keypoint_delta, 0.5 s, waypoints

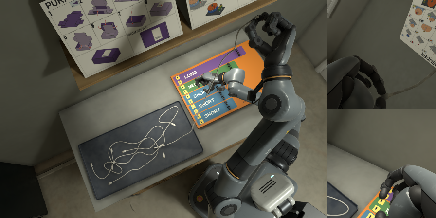R 135 1313 505, -38 87 -33, -66 0 75, 10, tips 17 28 108, 26 64 109, 6 44 75, -13 40 67. L 192 542 391, -61 -24 76, -78 -1 -63, 0, tips 17 -35 107, 25 -55 109, 6 -45 64, -14 -43 56. Base. Camera 1508, -5 96 29, 100 5 0

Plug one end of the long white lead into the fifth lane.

R500458499503501497498501504t500500500i500500500m500500500r500500499 L500458499497500498504500504t502493498i499513489m500500500r500500500 B500500500
